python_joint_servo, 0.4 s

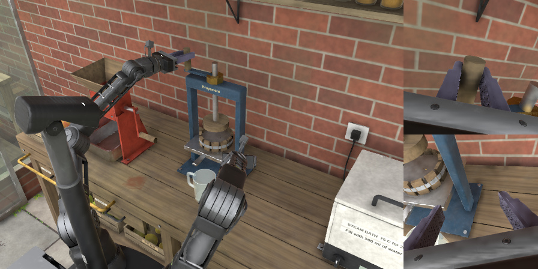R joints -10 12 5 116 108 -7 51, 635 -64 1120, 76 31 -57, 39 -92 1, 87. L joints 47 53 100 66 95 -33 6, 782 277 1419, 96 -27 -5, -27 -96 0, 28. Torso joints 580. Camera -348 -608 2038, 65 48 -58, 57 -82 -4
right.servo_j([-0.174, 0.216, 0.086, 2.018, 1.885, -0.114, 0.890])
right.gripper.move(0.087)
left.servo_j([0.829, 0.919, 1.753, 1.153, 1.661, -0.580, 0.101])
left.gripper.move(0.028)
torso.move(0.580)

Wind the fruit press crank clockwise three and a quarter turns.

right.servo_j([-0.174, 0.215, 0.087, 2.020, 1.886, -0.114, 0.888])
left.servo_j([0.481, 1.005, 1.486, 0.831, 1.330, -0.350, 0.339])
left.gripper.move(0.000)
